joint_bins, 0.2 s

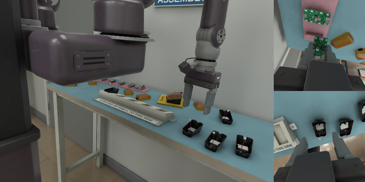R joints 21 27 35 114 1 4 -13, 323 -286 97, -1 0 -100, -15 -99 0, 64. L joints 12 58 19 66 -37 40 -65, 529 379 85, -4 38 -92, -99 -14 -1, 31. Torso joints 780. Base. Camera -234 -454 302, 76 57 -30, 62 -78 8

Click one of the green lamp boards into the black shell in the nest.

128 128 128 128 128 128 129 174 121 102 141 151 139 118 170 66 128 128 128 128
